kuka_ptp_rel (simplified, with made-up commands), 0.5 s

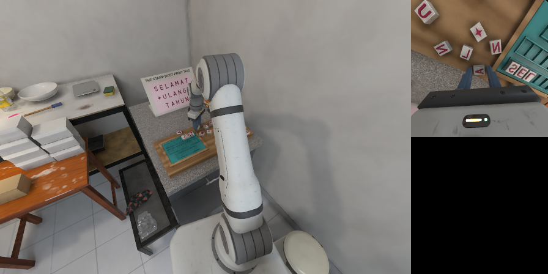R joints 2 35 93 0 52 132, 638 -20 59, 1 0 -100, -72 70 0, 34. Torso joints 474. Base. Head -17 46. Camera 1 126 637, 66 -20 -72, -29 -96 0

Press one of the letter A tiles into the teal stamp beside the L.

PTP_REL {A1 -0.10, A2 0.08, A3 0.07, A4 -0.03, A5 -0.14, A6 0.11}
GRIP(0.0)
